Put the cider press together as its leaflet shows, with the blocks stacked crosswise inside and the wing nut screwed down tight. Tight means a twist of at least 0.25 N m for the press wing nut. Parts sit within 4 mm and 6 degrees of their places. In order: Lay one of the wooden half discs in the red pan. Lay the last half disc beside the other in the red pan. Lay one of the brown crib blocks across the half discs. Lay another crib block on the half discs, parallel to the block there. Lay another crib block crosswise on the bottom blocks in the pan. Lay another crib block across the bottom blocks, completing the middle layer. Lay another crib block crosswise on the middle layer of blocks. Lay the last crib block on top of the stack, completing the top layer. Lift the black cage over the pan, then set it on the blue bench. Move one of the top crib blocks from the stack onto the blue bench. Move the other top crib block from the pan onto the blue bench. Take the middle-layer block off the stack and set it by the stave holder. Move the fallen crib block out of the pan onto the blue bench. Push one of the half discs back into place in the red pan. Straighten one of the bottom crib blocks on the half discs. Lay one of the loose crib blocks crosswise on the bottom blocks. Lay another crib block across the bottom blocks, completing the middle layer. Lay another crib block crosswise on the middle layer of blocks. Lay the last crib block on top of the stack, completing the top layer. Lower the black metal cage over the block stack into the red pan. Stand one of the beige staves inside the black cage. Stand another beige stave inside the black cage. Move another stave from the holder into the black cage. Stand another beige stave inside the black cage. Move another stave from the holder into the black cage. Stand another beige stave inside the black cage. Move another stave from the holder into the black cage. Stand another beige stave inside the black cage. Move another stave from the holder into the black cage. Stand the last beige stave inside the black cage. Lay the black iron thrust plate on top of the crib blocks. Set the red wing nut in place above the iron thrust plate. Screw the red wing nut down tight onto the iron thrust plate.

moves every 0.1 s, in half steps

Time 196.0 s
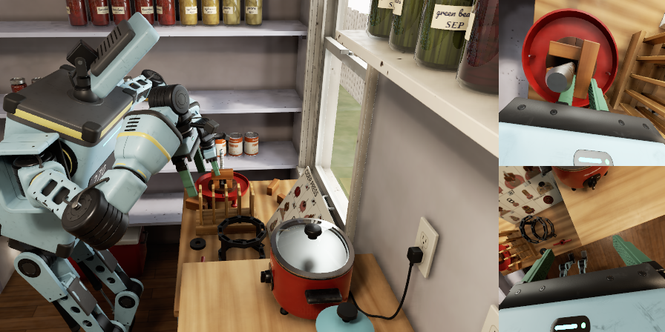C527 R469627481526597498491500400110e425615424 L468713654527596503507501400025e395627692

L500502500500500500510
L500502500500500500509
hold
hold
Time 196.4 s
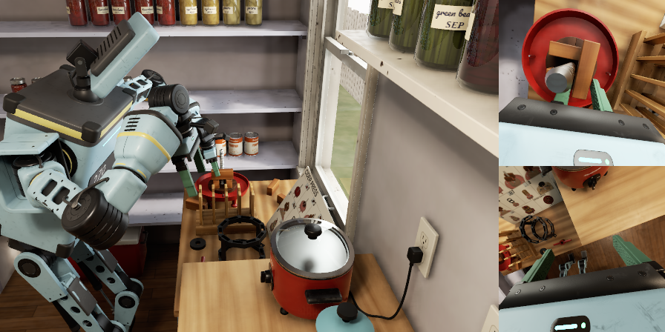C527 R469627481526597498491500400110e425615424 L468714654527596503507501400034e396627692

L498498499
L498482499499500502500
L496458499
L482452485501494498500
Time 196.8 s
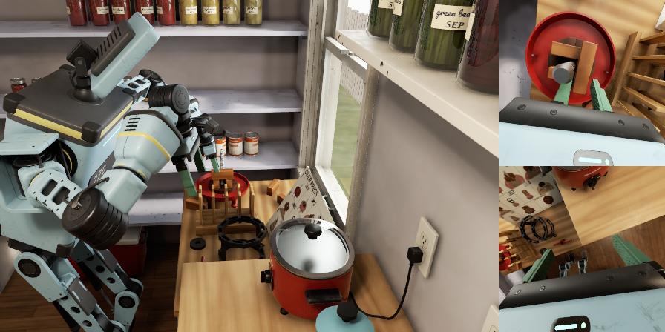C527 R469627481526597498491500400110e425615424 L467708653527596503508501400034e393627693

L461462465501484496500
L469478455503472492500
L496490458504462489503
L540498478504462489500
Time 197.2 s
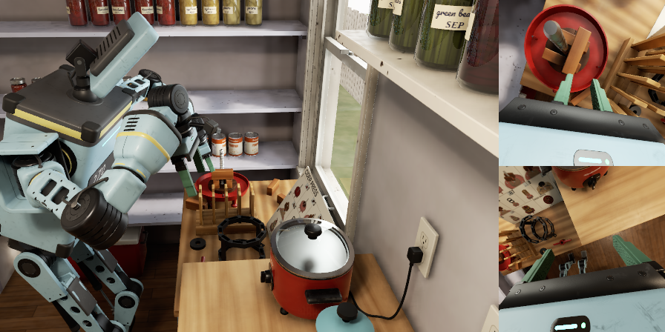C527 R468627481526597498491500400110e425615424 L463704645532594511530501405037e393626693

L580500502503466491507
L602500517503468491500e587486475
L605500522503470491503e585484470
L603496521505472491500
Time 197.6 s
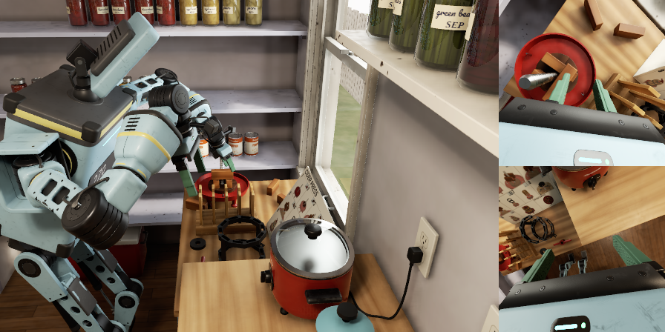C527 R469627481526597498491500400110e425615424 L485704648535591521551500414044e412624687

L601498520507472492503
L602500523507470492500
L601506525507470492500
L593522530507470492500e574508445
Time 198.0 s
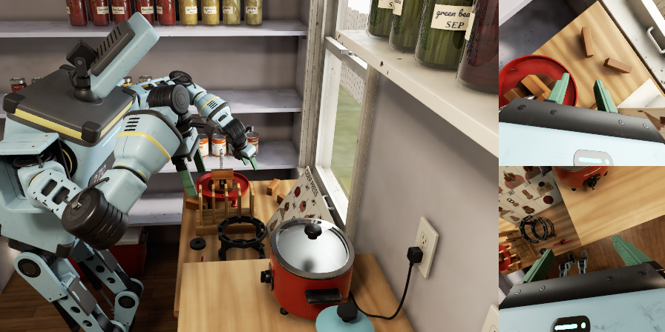C527 R468627481526597498491500400110e425615424 L504704652534589532567501426047e428624677

L585540536507468492506
L570558541509468493500
L557570543509470493500
L544574543509472493500
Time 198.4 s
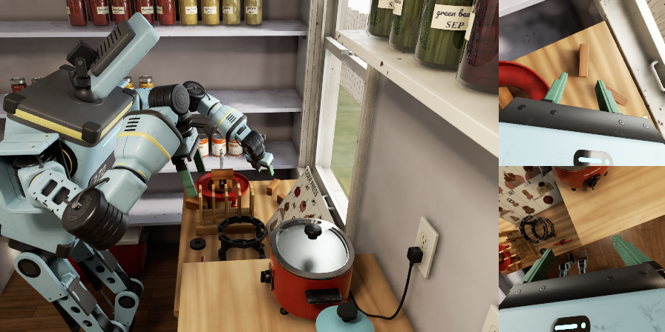C527 R469627481526597498491500400110e425615424 L521718661529584545584501446053e442631664

L537570540508476494500
L524554529506482496500
L513532517503490497500
L506514508503496499500
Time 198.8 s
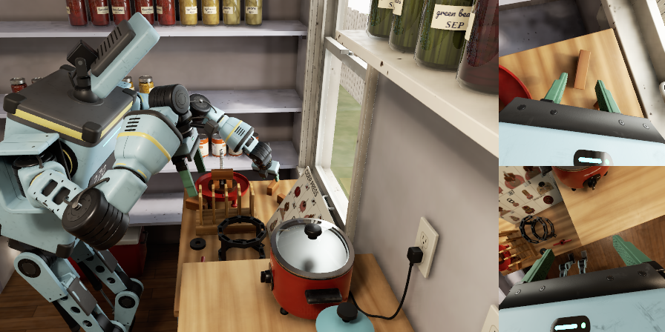C527 R469627481526597498491500400110e425615424 L526728666525582551590500456053e448641654

hold
hold
hold
hold
L501524498500498500500
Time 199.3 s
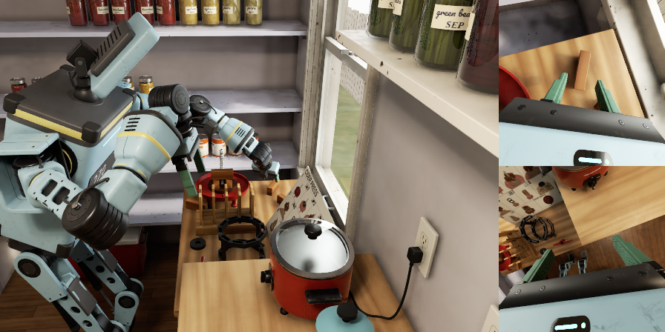C527 R468627481526597498491500400110e425615424 L526728666525582552590500456053e448642653

L501548498498496499500
L501558498
L502550501
L501538498
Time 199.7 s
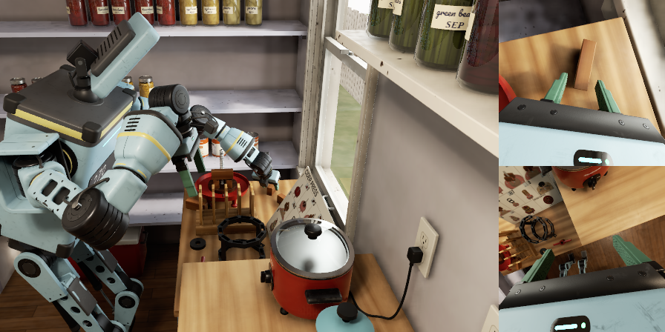C527 R469627481526597498491500400110e425615424 L526740665524582551591500458053e449650646

L500522500
L502508501
hold
hold
L500500500500500500463
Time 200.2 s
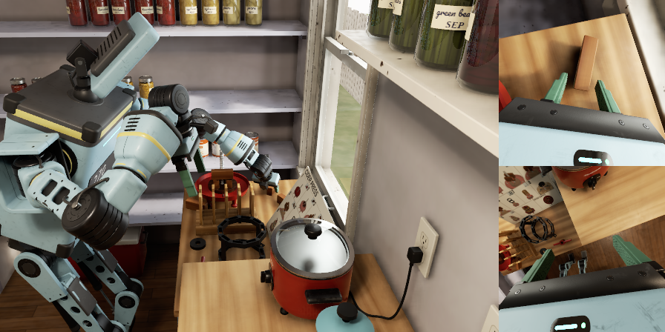C527 R468627481526597498491500400110e425615424 L526742665524582551591500458053e449652644

L500500500
hold
hold
hold
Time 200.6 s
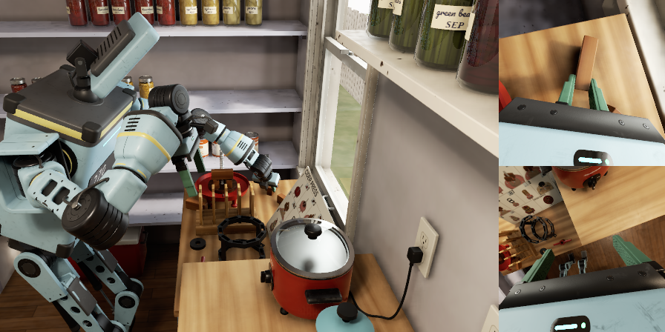C527 R468627481526597498491500400110e425615424 L526742665524582551591500458025e449652644

hold
L498496499
L498470499
L494442504500502500500
L483428513500510500500e480430569
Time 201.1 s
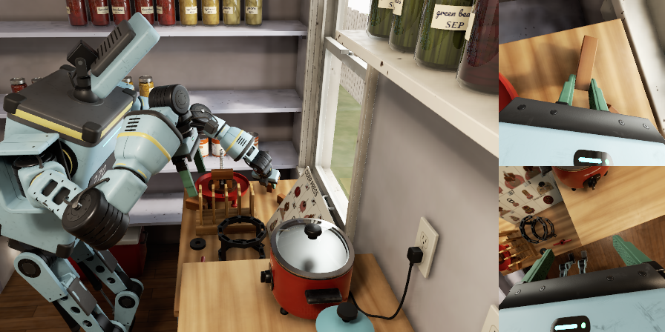C527 R469627481526597498491500400110e425615424 L526738665524582551590500457025e449647649

L467428520502520501500e462426584
L454428528500528500500e444428595
L447428530499532502500
L446426532499532502500
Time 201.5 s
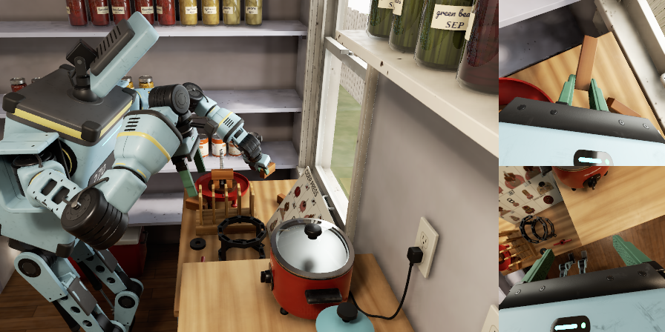C527 R469627481526597498491500400110e424615424 L517720671534582546580500441025e437632669

L447426530500534500500
L445426530500534500500
L443428529500534500500
L439440523500534500500
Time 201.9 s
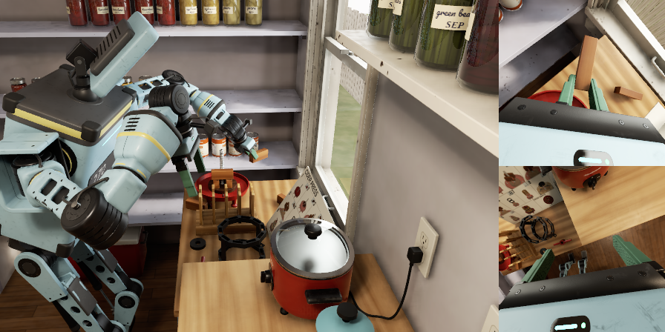C527 R469627481526597498491500400110e424615424 L505703678544582536563500422025e416624685

L433452515500536500500
L427470502500536500500
L422488494500536500500
L416508486500534500500
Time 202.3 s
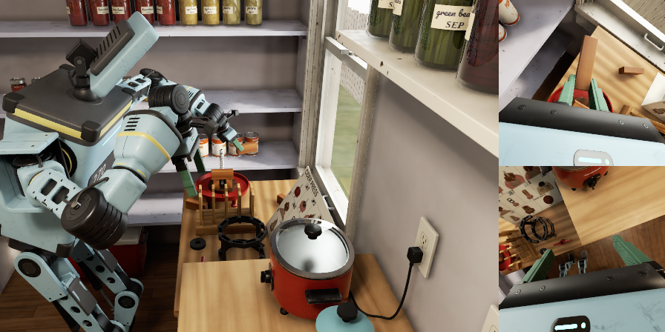C527 R468627481526597498491500400110e424615424 L490696679552582524540500409025e392626693

L415524477500534500500e401520506
L413534470500534500500e404522501
L414538468498534499500e410518496
L430538469500526500500e436508497
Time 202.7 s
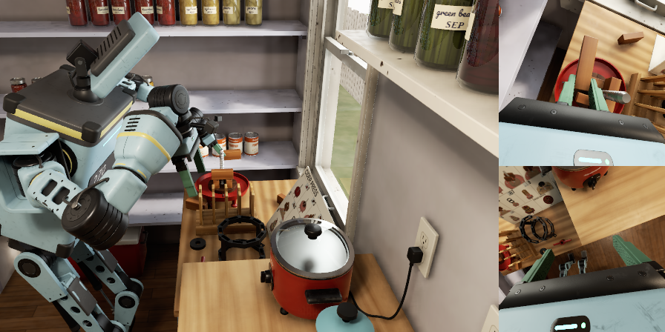C527 R468627481526597498491500400110e425615424 L471702674557582509516500401025e372630693

L452536468500518500500
L474526476500510500500
L485516488499504502500
L493506495499502502500
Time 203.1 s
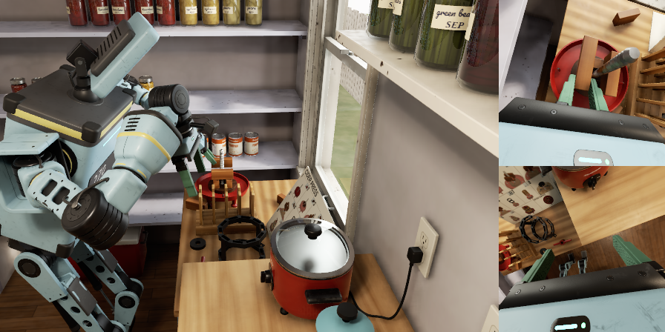C527 R469627481526597498491500400110e425615424 L464708669557582504507500400025e367630693

hold
L500500500
hold
hold
L503516491503500499500
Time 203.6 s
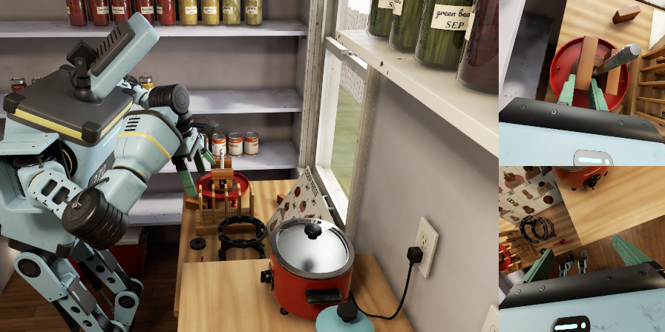C527 R468627481526597498491500400110e425615424 L463709669557582504507500400025e367630693

L503530484505498498500e537494504
L504526489e534492506
L501516496e520492503
L500510500e512496502
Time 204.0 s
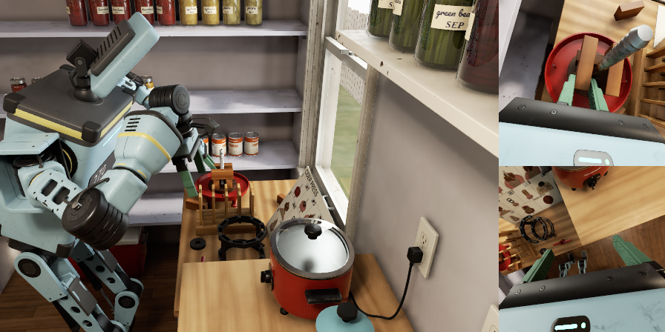C527 R469627481526597498491500400110e425615424 L464714666558581506507502400025e373629694

L500506500e508496501
hold
hold
L499510502499500502510
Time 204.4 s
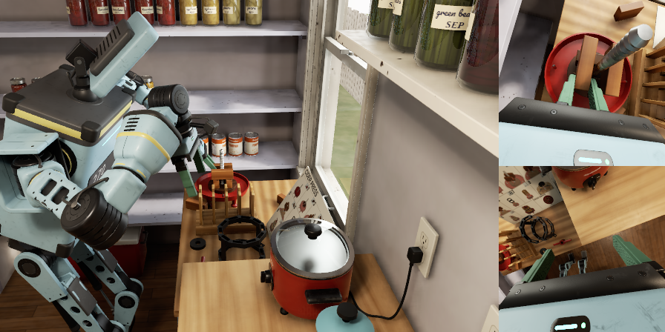C527 R468627481526597498491500400110e425615424 L464714666558581506507502400025e374628694

L499506502499500502509
L500480500
L498446493500502500500
L479456469499512508500
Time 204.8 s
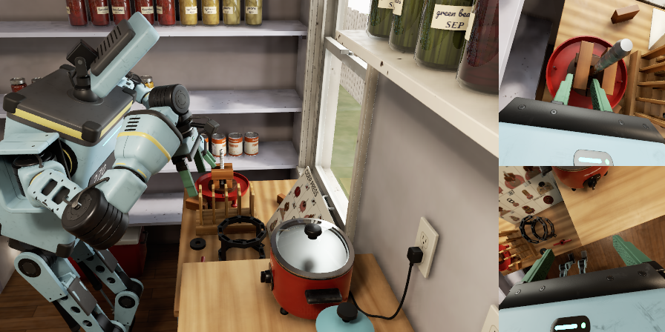C527 R469627481526597498491500400110e425615424 L463708665557582505506502400034e371627693

L461488442499522516500
L450522423498530523500
L446544418502534526503
L447562422503536527500
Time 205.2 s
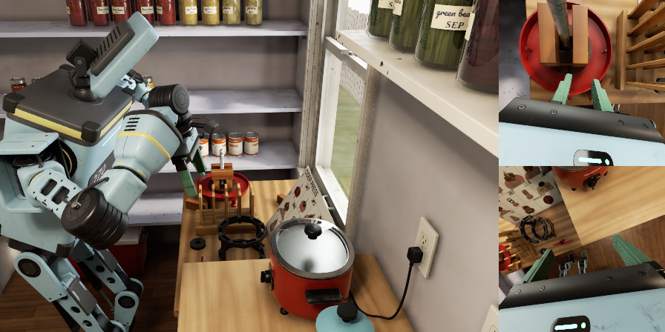C527 R468627481526597498491500400110e425615424 L452713649542591494483502401037e373626694

L450570430504534525507
L456572438505532523500
L462566446505528521500
L474544465504520514500
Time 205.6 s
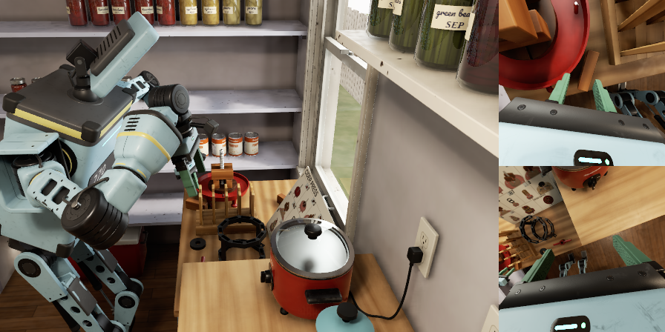C527 R469627481526597498491500400110e425615424 L443728637525596490461501408044e390629693

L486520485502510507500
L495506496
L498502499
hold
hold
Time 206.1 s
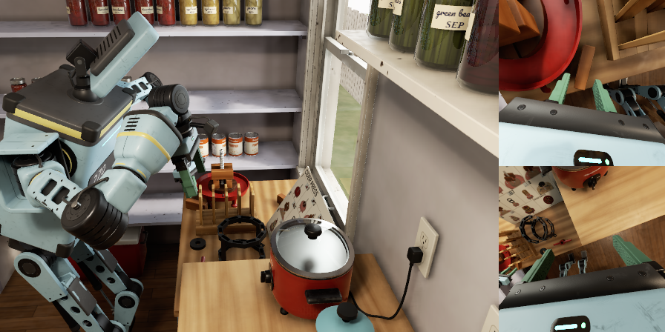C527 R469627481526597498491500400110e425615424 L441729636523597490459501409044e393630692

hold
L498520499498502499500
L494542500498504499500
L493552502
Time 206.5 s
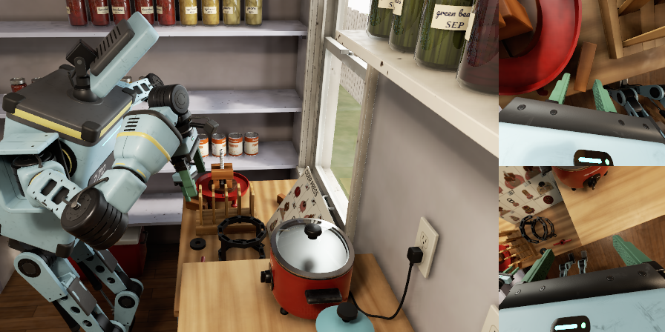C527 R468627481526597498491500400110e425615424 L441735636523597489457500410044e396631692

L497546501
L500534500
L500522500
hold
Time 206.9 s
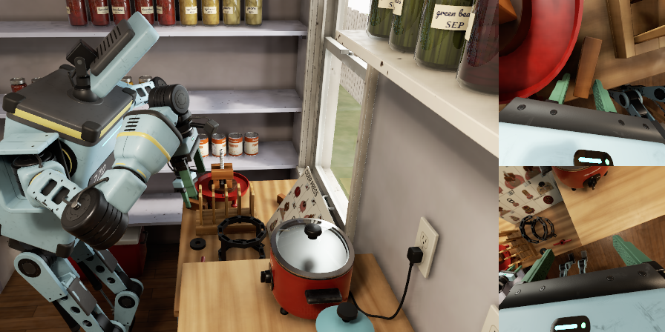C527 R468627481526597498491500400110e425615424 L440742636523597489457499410044e401634690

L500502500
hold
hold
L500500500500500500472
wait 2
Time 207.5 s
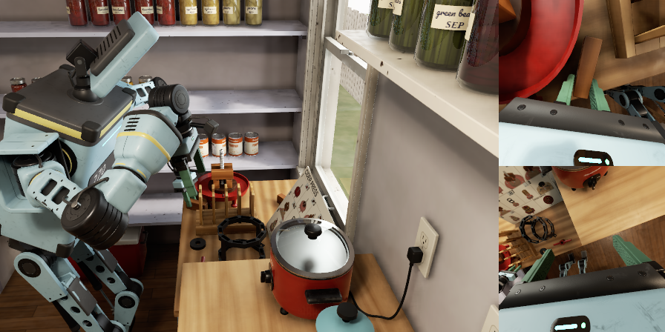C527 R468627481526597498491500400110e425615424 L441742636523597489457499410025e401634690

hold
hold
hold
L500484500
L500454500
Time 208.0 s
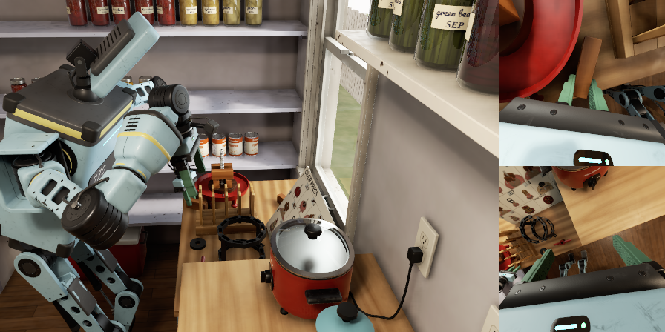C527 R469627481526597498491500400110e425615424 L441739636523597489457500410025e400634690

L502432501500506500500
L504426506500520500500
L507426511498530499500
L509426512498534499500
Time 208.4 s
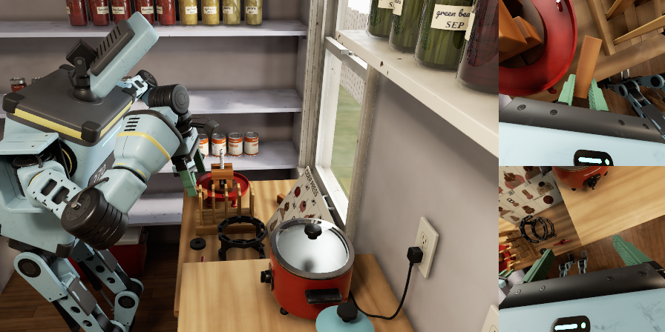C527 R468627481526597498491500400110e425615424 L442723638521597485444500417025e388628693

L508426513500536500500
L508426513500536500500
L508426513498536499500
L508426513498538499500
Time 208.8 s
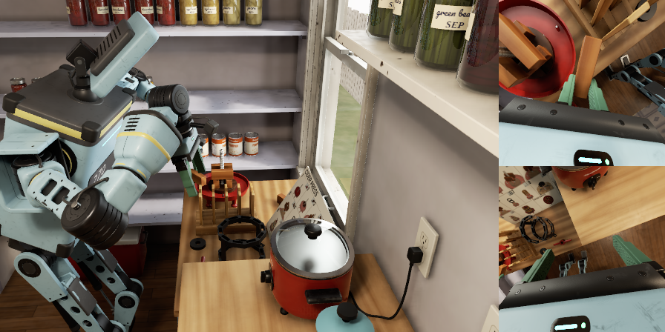C527 R468627481526597498491500400110e425615424 L443707641516597480424500435025e377624694

L509430516500538500500
L512436519500536500500
L517450531500536500500
L523468544499536497500
